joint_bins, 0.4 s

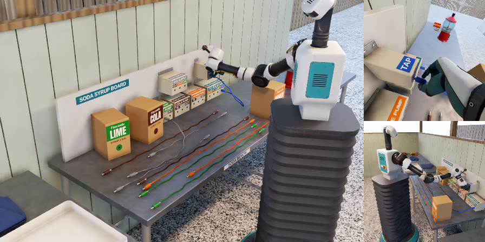R joints 35 38 57 -11 -86 112, 460 -689 205, 34 -23 -91, -57 -82 0, 8, tips 15 30 124, 15 61 125, 7 45 63, -10 43 56, -22 41 51. Torso joints 433. Base. Camera 307 1679 1053, 13 -89 -44, -99 -15 1

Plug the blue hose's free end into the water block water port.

95 138 165 141 132 147 25 128 128 128 128 128 128 128 128 130 128 128 129 128 127 129 128 128 128 128
